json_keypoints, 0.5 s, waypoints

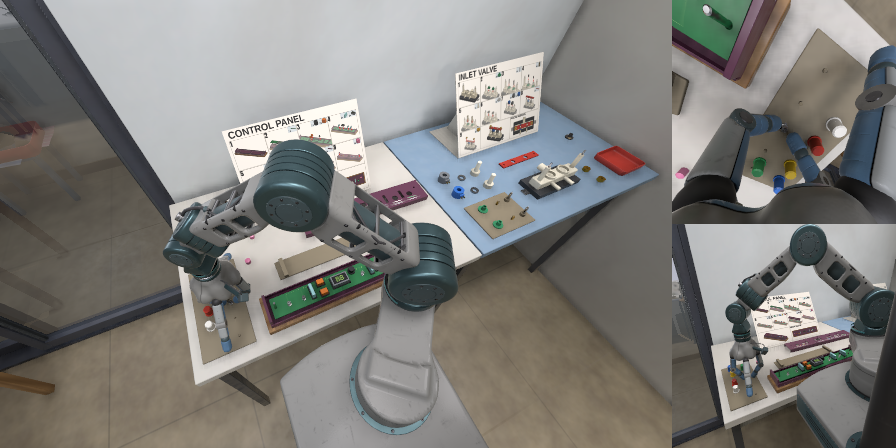R 402 271 32, 0 0 -100, 18 98 0, 16, tips 0 -18 157, 123 0 138, 0 18 158, -124 0 138. Base. Head -23 52. Camera 9 134 758, 56 -24 -79, -39 -92 0
{"arm": {"points": [401.7, 270.8, 151.8, 398.9, 252.8, 31.8, 405.6, 288.7, 31.8], "thumb": [0.0, -17.6, 157.2], "index": [123.4, 0.0, 138.5], "middle": [0.0, 17.9, 157.7], "ring": [-124.0, 0.0, 138.2]}, "base": [0.0, 0.0, 0.000], "head": [-0.397, 0.915]}

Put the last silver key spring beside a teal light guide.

{"arm": {"points": [402.5, 270.5, 145.8, 399.4, 255.9, 25.8, 405.1, 285.5, 25.8], "thumb": [0.0, -13.6, 157.2], "index": [123.7, 0.0, 138.2], "middle": [0.0, 11.9, 157.7], "ring": [-123.3, 0.0, 138.3]}, "base": [-0.1, 0.0, 0.000], "head": [-0.395, 0.915]}
